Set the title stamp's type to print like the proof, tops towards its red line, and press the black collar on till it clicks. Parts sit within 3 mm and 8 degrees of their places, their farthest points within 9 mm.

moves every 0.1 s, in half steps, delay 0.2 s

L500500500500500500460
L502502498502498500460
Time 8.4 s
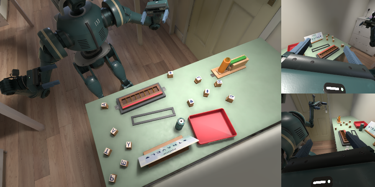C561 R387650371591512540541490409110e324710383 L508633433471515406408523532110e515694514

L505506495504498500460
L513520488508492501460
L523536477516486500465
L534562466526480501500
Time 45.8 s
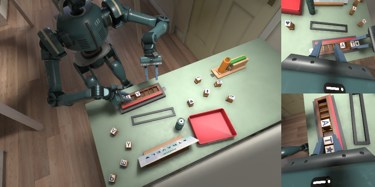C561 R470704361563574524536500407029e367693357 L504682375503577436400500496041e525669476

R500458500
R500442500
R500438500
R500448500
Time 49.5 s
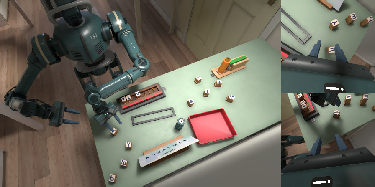C561 R406687325567574506510499400045e314683354 L454701314540584463433500426045e491665386

L494504497500492502500e485498496
L498502498
hold
hold
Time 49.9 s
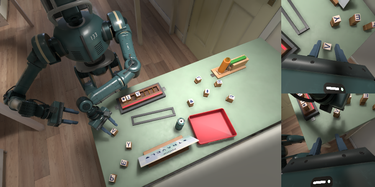C561 R405687325567574506510499401045e312683355 L450703313544585471445500416045e479662382

hold
L500506500
L500512498
L500526498
L500538498
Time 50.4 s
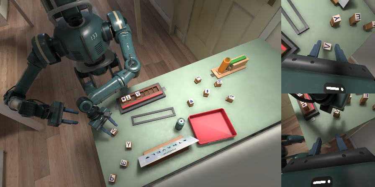C561 R405687325567574506510500401045e313683355 L450704313544585471445500417045e479662382

L500540498
L500532498500502500476
L498520500
L500510500
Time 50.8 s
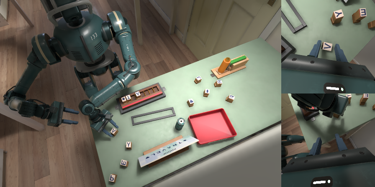C561 R405687325567574506510500401045e313683355 L450711312544585471445500417045e479665382

L500502500
hold
hold
L504494503500504500492
L509478511500512500500
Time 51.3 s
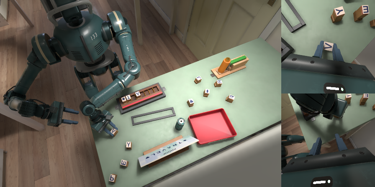C561 R405687325567574506510499401045e313683355 L450713312544585470444500417029e479666382

L521442526500532500500
L533410542500552500500
L546388559500570500500
L551382570502582500500
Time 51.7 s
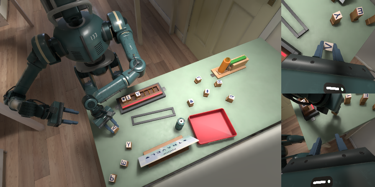C561 R405687325567574506510500401045e313683355 L452705316539585464432500427028e486664384

L554404576502590500500
L554436580502592500500
L554470582500592500500
L553492582500592500500
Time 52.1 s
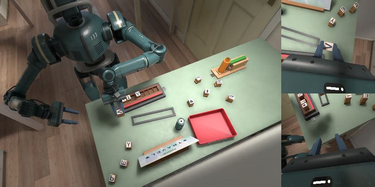C561 R405687325567574506510500401045e313683355 L463684330512585448403500477028e513655399

L553510584500592500500
L553522586502592500500
L555536588502592500500
L555544586500590500500
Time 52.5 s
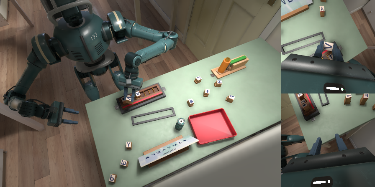C561 R405687325567574506510500401045e313683355 L474683347478585452409500542028e532658426

L550544576500578500500
L542536563500566500500
L527524543500544500500
L515514522500524500500
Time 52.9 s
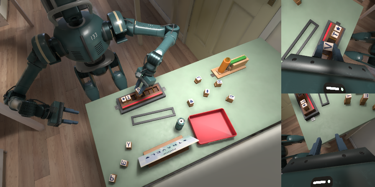C561 R406687325567574506510500401045e313683355 L485691364454585472448500585028e537663447

hold
hold
L500500500
hold
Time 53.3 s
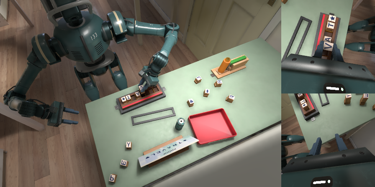C561 R405687325567574506510499401045e313683355 L488694369450584480462500593028e537664450

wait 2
L500502500
L502506500500502498500
L502510498
L502512498
L500512500
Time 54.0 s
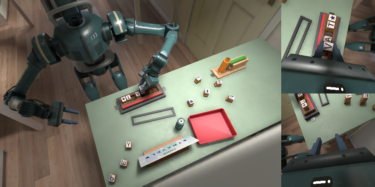C561 R405687325567574506510499401045e313683355 L488695369451585480463500593028e537664450

L500512500
L500510500
L500510500
L500510500
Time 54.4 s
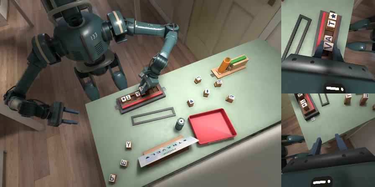C561 R405687325567574506510499401045e313683355 L488697368451585480463500593028e537664450

L500512500
L500512500
L500512500
L500510500
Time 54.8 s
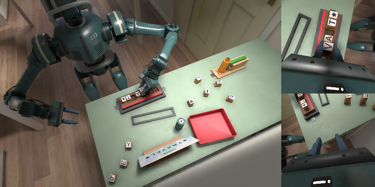C561 R405687325567574506510500401045e313683355 L488700368451585480463500593028e537665451

L500510500
L500512500
L500512500
L500510500
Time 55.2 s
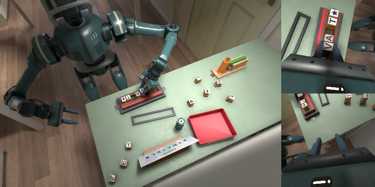C561 R405687325567574506510500401045e313683355 L488702368451585480463500593028e537666451

L500510500
L500512500
L502512500
L502510500
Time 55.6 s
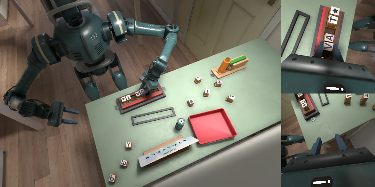C561 R405687325567574506510499401045e313683355 L488704368451585480463500593028e537666451

L500510500
L500508500
hold
L500502500
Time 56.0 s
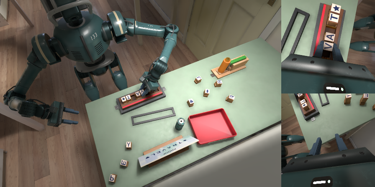C561 R405687325567574506510499401045e313683355 L488707368451585480463500593028e537667451

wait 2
L500500500500502500517
L500498500
L500490500500500500500
L500478500
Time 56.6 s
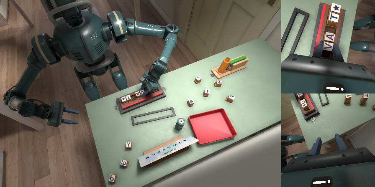C561 R405687325567574506510499401045e313683355 L488707369451585481464500593035e537667451

L500464500
L498454496
L493466479500494502500
L489484457499488504500
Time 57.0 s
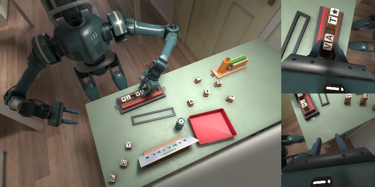C561 R405687325567574506510500401045e313683355 L488701368451585480463500593045e537666451

L480496424497480506500e491504445
L473498397495472507500
L467498377495466507500
L466498369493462509500
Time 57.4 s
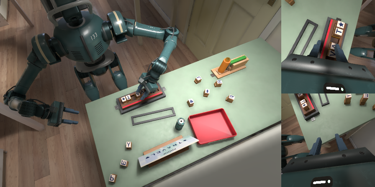C561 R406687325567574506510499401045e313683355 L485698357450583474454500589045e536666444

L465498367491462509500
L467498367491462509500
L467502365491462507500
L467506365491462507500
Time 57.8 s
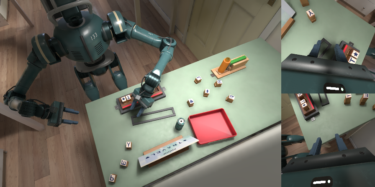C561 R406687325567574506510499400045e313683355 L478697330454579458432500574045e530669425

L467510367491460507500
L469512367489460505500
L469514367488462503500
L470514371488464503500
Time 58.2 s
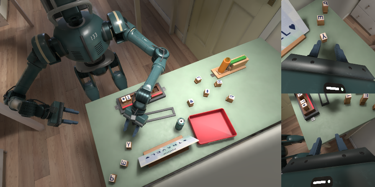C561 R405687325567574506510499400045e313683355 L471699303464574443415499553045e518670407

L474510384488466503500
L480506404490472503500
R500500500 L488504437494480501500
L496502468
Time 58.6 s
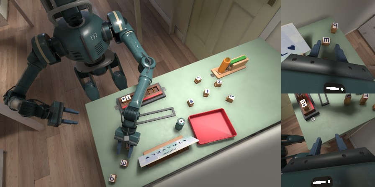C561 R405687325567574506510499400045e313683355 L465701278477569431405500531045e498669390

L501502488498496498500
L501502496498498500500
hold
hold
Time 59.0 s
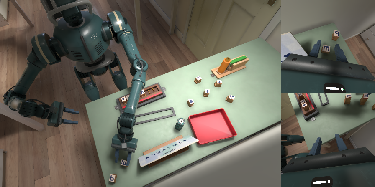C561 R406687325567574506510499401045e313683355 L464702271482567428403500524045e487667385

hold
L500504500
L500512498
L498528496500498500500
L498540496
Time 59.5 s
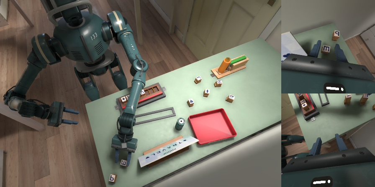C561 R405687325567574506510500401045e313683355 L464703271482567428403500524045e487667385

L500540496
L502534498500500500476
L500522500
L500510500
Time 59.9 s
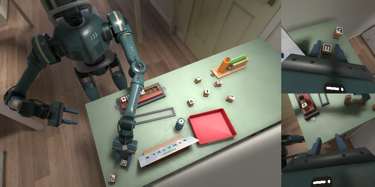C561 R405687325567574506510500401045e313683355 L464710270483567428403500523045e485670385

L500502500
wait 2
L500502500500500500492
L500500502
L503494508500502500500
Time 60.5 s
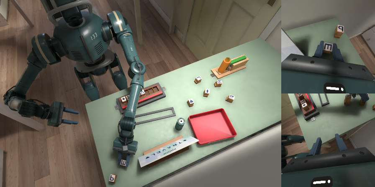C561 R405687325567574506510499401045e313683355 L464712270483567428403500523029e484671385

L506480517500504500500
L513452543500512500500
L521428568500520500500
L530400597500528500500
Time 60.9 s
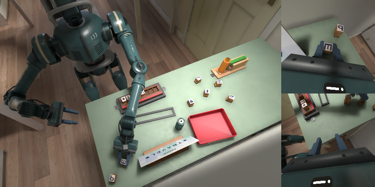C561 R405687325567574506510500401045e313683355 L464710272482567428403500525028e488671386

L535376623500534500500
L540376642502540500500
L543398648502542500500
L543434648502542500500
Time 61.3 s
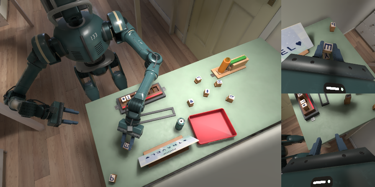C561 R405687325567574506510500401045e313683355 L470691291470567432409501541028e511667399

L543468648502542500500
L543496648502542502500
L544512648500542502500
L545534650500542500500
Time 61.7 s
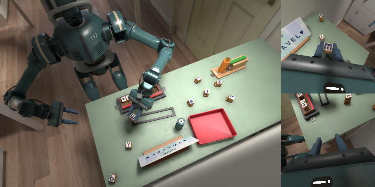C561 R405687325567574506510500401045e313683355 L479676321452567444424501565028e528664420

L545554650502542500500
L541564636502540500500
L537562616502534502500
L527548585500526502500
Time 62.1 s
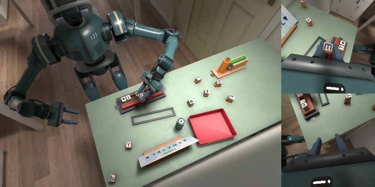C561 R405687325567574506510500401045e313683355 L488682352438567460446501584028e536668445

L514530551500516500500
L507514521
hold
hold
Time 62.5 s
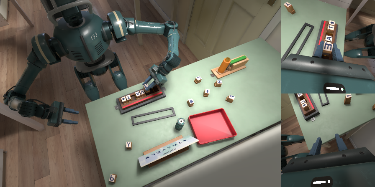C561 R405687325567574506510499401045e313683355 L494692370431567472462500593028e537667460

hold
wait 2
L500504500
L502508500
L502512500
